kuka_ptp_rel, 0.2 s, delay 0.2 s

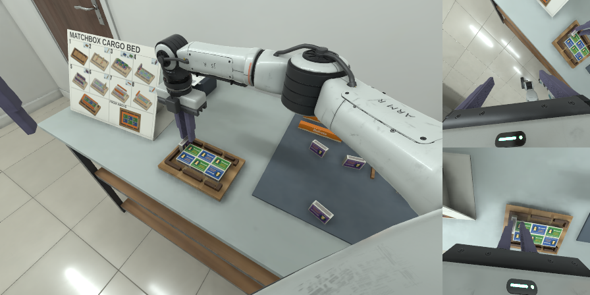R joints 85 9 -90 47 -93 86 89, 606 -102 76, 0 0 -100, -77 -63 0, 19. L joints 123 40 -107 85 -66 98 -137, 492 240 306, 0 0 -100, 0 -100 0, 128. Torso joints 381. Base. Head -22 48. Camera 143 -29 528, 62 -25 -74, -37 -93 0

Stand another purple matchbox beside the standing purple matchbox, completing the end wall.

R: PTP_REL {A1 -0.13, A2 8.73, A3 0.01, A4 9.39, A5 0.02, A6 -0.04, A7 -6.48}
R: GRIP(27.2)
L: PTP_REL {A1 0.02, A2 0.02, A3 0.00, A4 0.05, A5 0.00, A6 0.00, A7 0.03}
